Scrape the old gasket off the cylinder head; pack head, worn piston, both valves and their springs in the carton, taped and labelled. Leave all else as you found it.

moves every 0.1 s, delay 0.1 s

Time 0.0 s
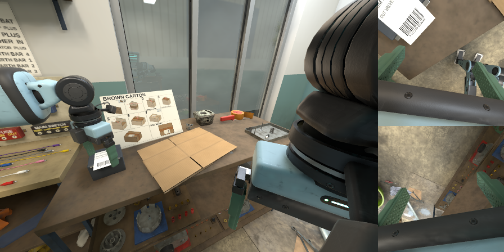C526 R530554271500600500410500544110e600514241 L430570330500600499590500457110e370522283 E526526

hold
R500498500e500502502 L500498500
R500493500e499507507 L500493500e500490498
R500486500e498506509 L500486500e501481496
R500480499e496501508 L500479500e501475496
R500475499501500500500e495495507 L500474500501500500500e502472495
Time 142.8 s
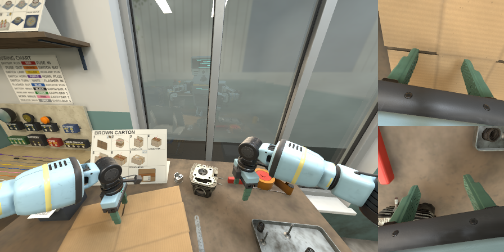C523 R556621349499600499512499401070e609564293 L434631333500600500513500401070e388557273 E493523

hold
R499500500 L500499500
R499494500501500500500e499500499 L500494501e499503497
R500485501e497499497 L499485501501500500500e499506494
R500476501501500500500e495494496 L499477501e500502492
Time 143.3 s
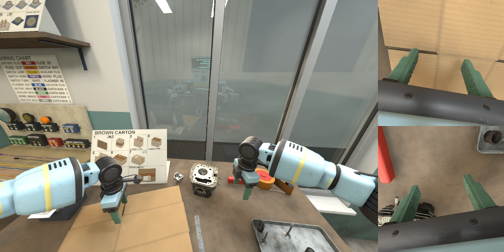C523 R556620349500600500513500401070e609565293 L434630334500600500513500401070e388558273 E493523

R500471501501500500500e493491496 L499472501501500500500e502498492
R500471501e493488495 L499471500e505495493
R500475500e493485495 L499474500e506491493
R500478500e493484494 L500479500501500501500e508488494
R500481500e492484493 L500482500e509487494
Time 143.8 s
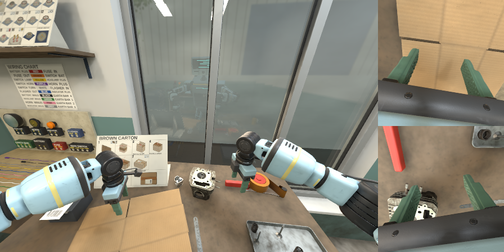C523 R555618356499600502513502401070e605572297 L433627341500600502513502401070e389569275 E493523

R500481500501500500500e491483493 L500481500e511488493
R500482499e490484492 L499482499e513490492
R500486499499500499500e487486491 L500487498499500500500e516492491
R501496498e483490490 L500496497498500500500e520495491
R500506498498500500500e487500493 L501506497498500500500e516505494
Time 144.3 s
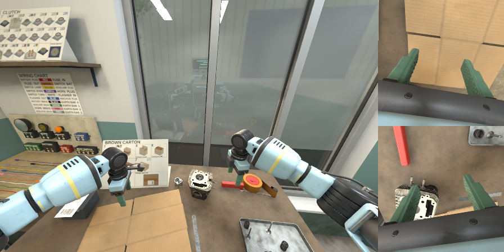C523 R554621367500600502513502401070e598576304 L432631352500600502513502401070e394576282 E493523

R500507499e494504497 L501507499499500500500e507507498
L500507498
hold
hold
hold
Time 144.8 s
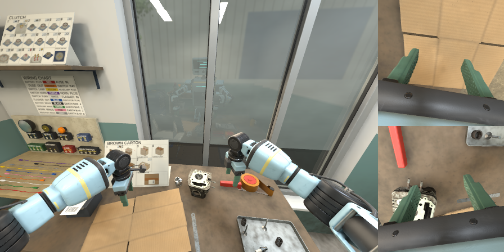C523 R554626371500600500513500401070e595580306 L431636355500600500513500401070e397581284 E493523

B499503501
B498509504
B497516507
B496522509
B495526511
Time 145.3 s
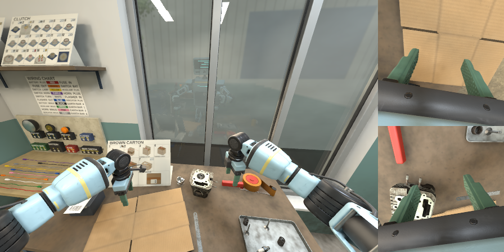C523 R553626371499600500513500401070e594580306 L431636355500600500513500401070e397581284 E493523

B494530513
B493533514
B492535514
B492535514
B493533514
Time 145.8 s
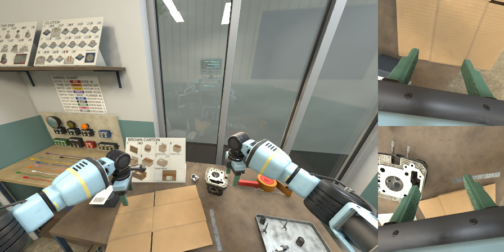C523 R553626371500600500513500401070e595580306 L431636355500600500513500401070e397581284 E493523

B494530514
B494527512
B495523510
B497518507
B498512505
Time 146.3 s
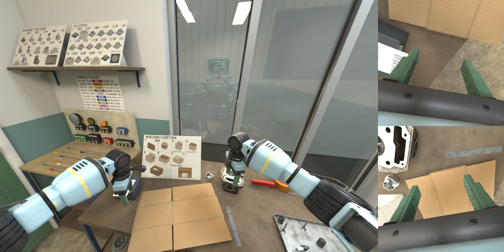C523 R554626371500600500513500401070e595580306 L431636355500600500513500401070e398581284 E493523

hold
hold
hold
hold
R499499500
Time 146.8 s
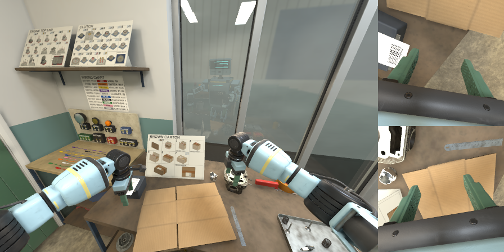C523 R553626371500600500513500401070e594580306 L431636355500600500513500401070e397581284 E493523

hold
hold
hold
E501505
E506526
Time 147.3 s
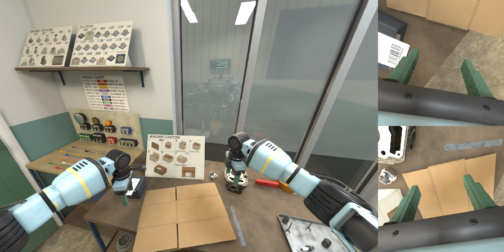C523 R554626371500600500513500401070e595580306 L431636355500600500513500401070e397581284 E493523

E511556
E516581
E517587
E513569
hold
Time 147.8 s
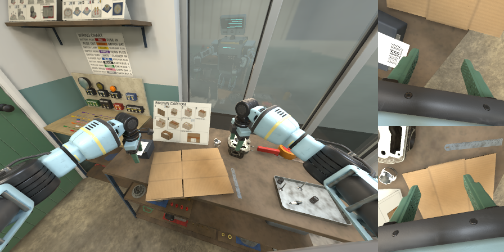C539 R562619369500600500507500400070e599574302 L439629360500600500508500400070e401574292 E496539

hold
hold
hold
hold
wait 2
Le499496501
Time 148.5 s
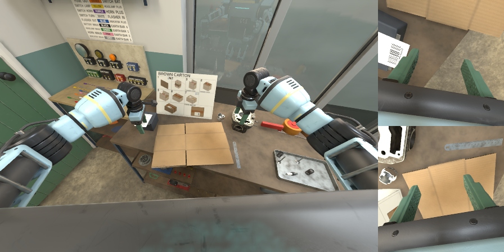C547 R565616369500600500505500400070e601571301 L442626363500600500505500400070e402571296 E497547

Le497489502
Le496484503
Le497483503
L500499501e497483503
Le498482503
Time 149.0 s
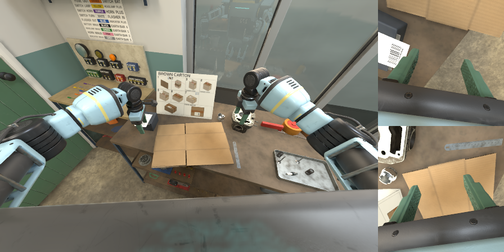C548 R565616369500600500505500400070e601571301 L442627363500600500505500400070e401566297 E497547

Le499482503
Le500481503
Le501483503
L501500500
hold
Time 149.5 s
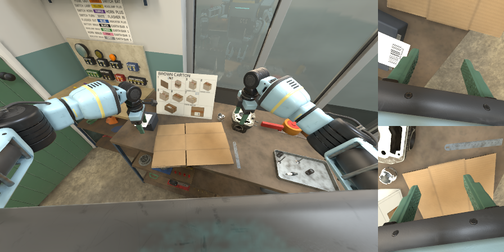C547 R565616369500600500505500400070e601571301 L442627363499600500505500400070e401556299 E497547

R500500500 L500500500500500499500
hold
hold
hold
Re502494500
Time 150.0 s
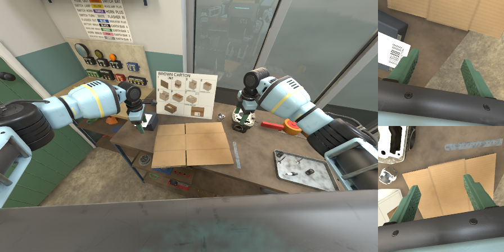C547 R565616369500600500505500400070e601571301 L442626363500600500505500400070e401556299 E497547

Re505486501
Re506482502
R500500500e506483502
Re505483502
R499499500e504482502
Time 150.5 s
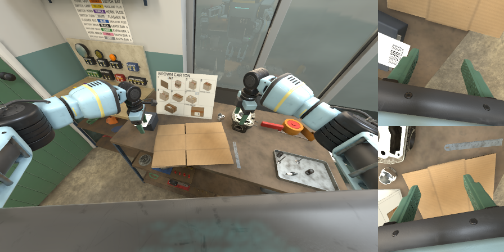C547 R565617369500600500505500400070e603564301 L442627363500600500505500400070e401556299 E497547

Re503481502
Re502482502
Re501482502
Re500482502
Re499485501
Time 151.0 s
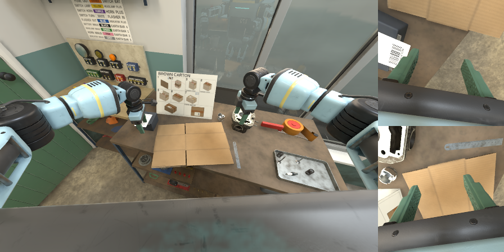C548 R565616369500600500505500400070e605554302 L442626363500600500505500400070e401556299 E497547

hold
hold
hold
hold
hold
